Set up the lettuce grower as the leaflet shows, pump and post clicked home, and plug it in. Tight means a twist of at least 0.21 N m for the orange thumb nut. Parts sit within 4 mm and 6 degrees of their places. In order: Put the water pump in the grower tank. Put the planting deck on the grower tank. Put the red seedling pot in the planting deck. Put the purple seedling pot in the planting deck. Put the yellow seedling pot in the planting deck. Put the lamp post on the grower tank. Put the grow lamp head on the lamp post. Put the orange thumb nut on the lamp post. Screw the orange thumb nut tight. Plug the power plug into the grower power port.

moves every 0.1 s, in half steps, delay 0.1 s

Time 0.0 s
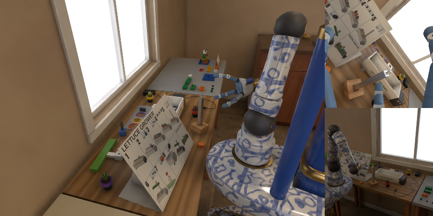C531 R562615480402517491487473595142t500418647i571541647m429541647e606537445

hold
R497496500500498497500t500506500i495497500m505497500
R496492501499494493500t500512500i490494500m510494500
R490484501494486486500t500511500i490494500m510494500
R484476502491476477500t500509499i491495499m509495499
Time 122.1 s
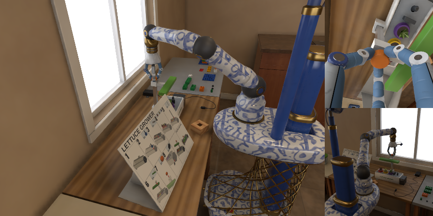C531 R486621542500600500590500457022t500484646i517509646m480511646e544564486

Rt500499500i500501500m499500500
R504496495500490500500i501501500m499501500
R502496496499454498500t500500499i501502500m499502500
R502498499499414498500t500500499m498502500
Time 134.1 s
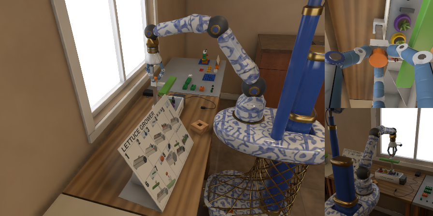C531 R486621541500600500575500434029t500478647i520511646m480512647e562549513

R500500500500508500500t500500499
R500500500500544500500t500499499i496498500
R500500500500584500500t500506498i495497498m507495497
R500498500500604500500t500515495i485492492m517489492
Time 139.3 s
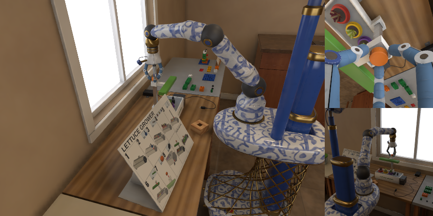C531 R486621542500600500474500597036t500473646i522513646m478513646e553554496

R500500500499390498500
R500500500500388500500
R500500500500388500500e507494512
R500500500501390497500
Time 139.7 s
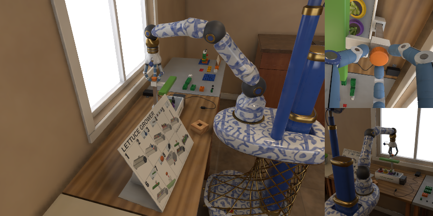C531 R486621542499600500412499547036t500473646i522513646m478513646e556552500

R500500500501390497500
R501498502499390498500
R501500502499388498500
R500500500499388498500
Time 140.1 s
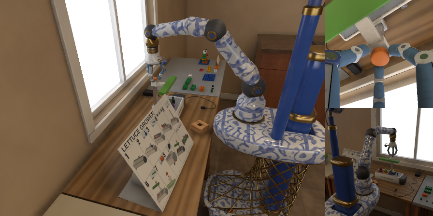C531 R486621542500600500405500468036t500473646i522513646m478513646e557551504

R500500500500390500500
R500500500500390500500
R500500500499396498500
R500498500499434498500e500500504
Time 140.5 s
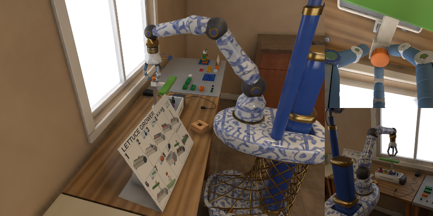C531 R486621542500600500466500406036t500473646i522513646m478513646e560550509

R500498500500476500500
hold
hold
R501500502500504500500t500502500i499499500m501499500
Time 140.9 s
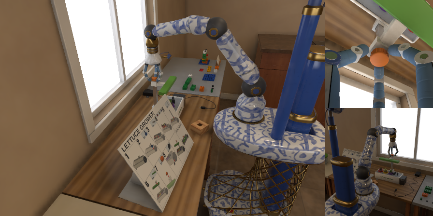C531 R486621541500600500477500403036t500473646i522513646m478513646e559550508

Rt500504500i497498500m503498500
Rt500504500
Rt500504500i497498500m503498500
Rt500504500i496498500m504498500
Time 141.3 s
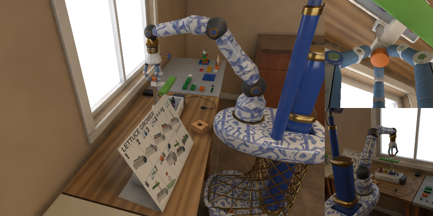C531 R486621542500600500475500403030t500477646i520512646m480512646e559550508

R500500500500508500500t500504500i501500500m504498500
R500500500500542500500t500504500i501501500m499500500
R500500500501580502500t500504498i492496497m507496497
R500500500501598502500t500514493i479488489m520487488
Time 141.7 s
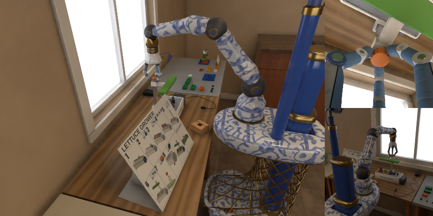C531 R486621542500600500456500410027t500481647i521511647m481512647e559550508

R500498500501602502500t500524486i467482478m532481477
R500498500500602500500t500528482i463480472m535479472
R500498500498602501500i463481472
R500496500501602502500i463482472e490506480
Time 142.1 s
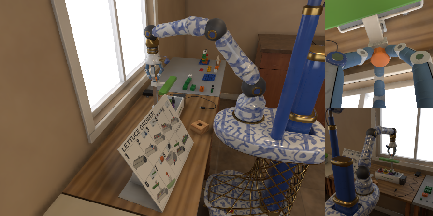C531 R486622542500600500407500464022t500482645i519509646m484510645e558551505

R500496500501602502500m533479473
R500496500501602502500
R500496500501602502500
R498496501501602502500
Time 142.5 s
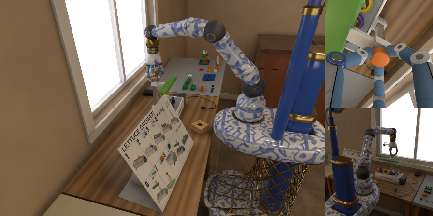C531 R486622541500600500407500538022t500482645i519509646m484510645e556552501

R498496501501602502500
R498496501501602502500e488512479
R499496503501602502500
R499494503501602502500
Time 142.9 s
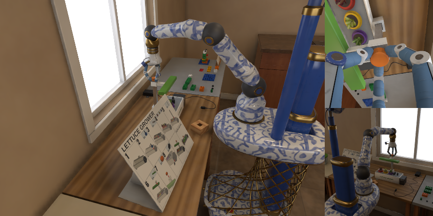C531 R486622541500600500458500591022t500482645i518509646m483509646e554553498

R499494503501596502500
R499494503500560500500
R499494503500524500500
Ri463484472m532478473
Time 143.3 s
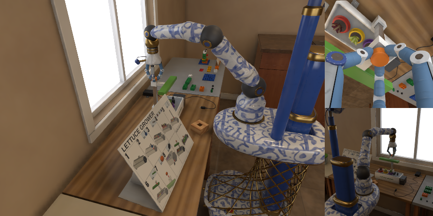C531 R486622541501600500511500599022t500482645i519508646m484510645e552555495

hold
R499494503501504502500
R499494503501536502500
R499494503501564502500i462485472m531477473e489510486
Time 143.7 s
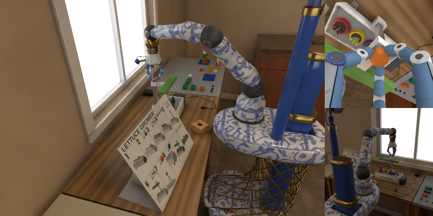C531 R486622541500600500516500599022t500482645i519508646m484510645e552555495

R499494503500550500500
hold
hold
R500494504503502501500
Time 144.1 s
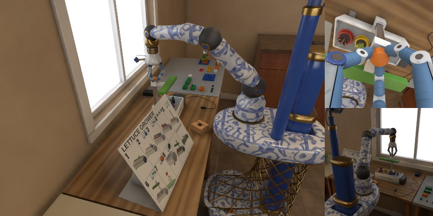C531 R486622541500600499543501591022t500482645i519508646m484510645e551557493

hold
hold
R500494504500524500500i462486472m531476473
R499494503501544502500
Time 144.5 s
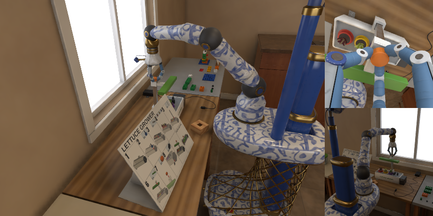C531 R486622541500600500545500590022t500482645i519508646m484510645e551557492

R499494503501536502500
hold
R500494504i460487471m531476473
hold
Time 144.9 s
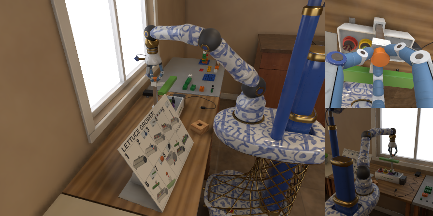C531 R486622541500600500561500579022t500483645i519508646m483508645e550558491

R500494504500506500500
R500494504500526500500m532480474
R500494504501544502500
R502494503501534502500
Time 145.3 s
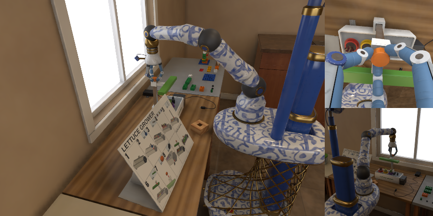C531 R486622541500600500570500572022t500483645i519508646m483507645e550558491

R503494505
Ri458489470
hold
R501494506500508500500
